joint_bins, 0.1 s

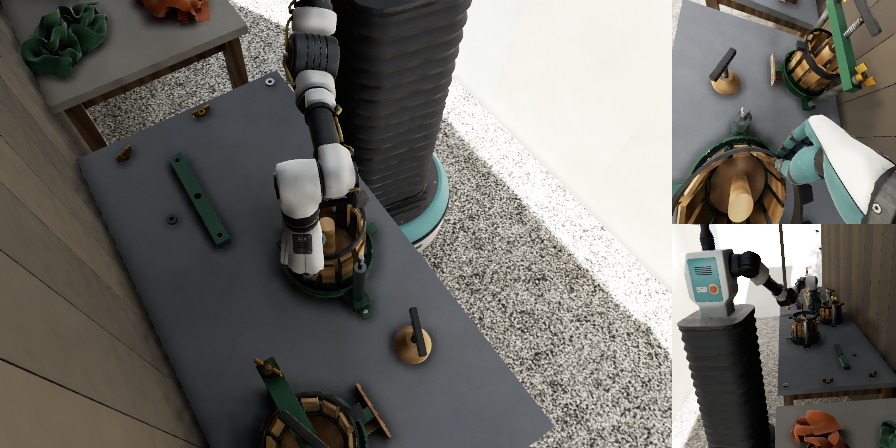R joints 41 21 59 15 -85 14, 553 -419 186, -32 19 -93, 85 -37 -37, 0, tips 13 40 124, 18 54 125, 3 54 125, -12 47 120, -28 51 110. Torso joints 459. Base. Camera 976 -535 1104, -45 17 -87, 36 93 -1

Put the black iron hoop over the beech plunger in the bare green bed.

129 127 127 126 127 129 0 128 128 128 128 128 128 128 128 128 128 128 128 128 128 128 128 128 128 128
